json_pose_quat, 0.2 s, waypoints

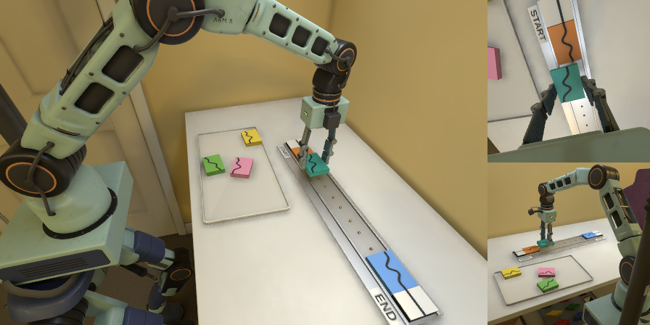R 620 66 74, -1 0 -100, 100 4 -1, 57. Base. Camera 324 -435 526, 14 76 -64, 98 -21 -4
{"arm": {"position": [0.620, 0.066, 0.074], "rotation": [0.002, -0.691, -0.723, 0.004], "gripper": 0.057}, "base": [0.000, 0.000, 0.000]}

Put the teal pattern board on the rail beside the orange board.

{"arm": {"position": [0.631, 0.068, 0.065], "rotation": [-0.002, -0.691, -0.723, -0.001], "gripper": 0.047}}
